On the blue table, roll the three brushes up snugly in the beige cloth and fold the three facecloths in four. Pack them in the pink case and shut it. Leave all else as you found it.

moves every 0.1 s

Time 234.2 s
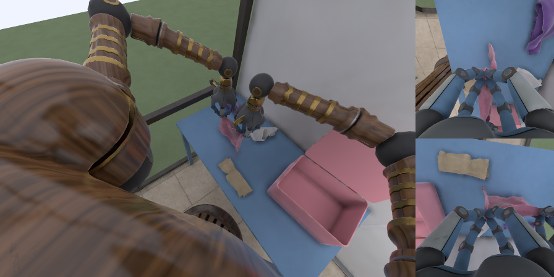C558 R546653356500600500509500600012t500487678i514503678m501518675r488503677e626581289 L521660393500600500518500598010t500515679i514499679m498486679r484501680e427543382 E535558

R504507501 L503516501
R506508502 L505515503
R508510504 L507513504
R510511505 L508511504e513511504
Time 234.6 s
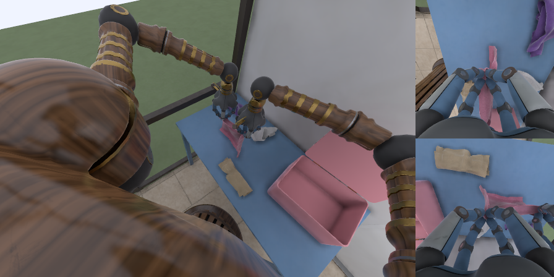C558 R549658358500600500509500600012t500487678i514503678m501518675r488503677e627583288 L523668395500600500518500598010t500515679i514499679m498486679r484501680e430549383 E535558

R510512505e499506499 L509510504
R511512505e499504499 L510510505
R510512505 L509510505
R510513505 L508511504
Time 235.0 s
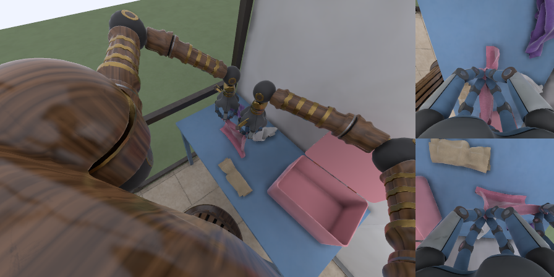C558 R554665361500600500509500600012t500487678i514503678m501518675r488503677e627585287 L527674398500600500518500598010t500515679i514499679m498486679r484501680e435552385 E535558

R511512505 L509510504
R511512505 L509510505
R510512506 L509510505
R510512506 L509510505
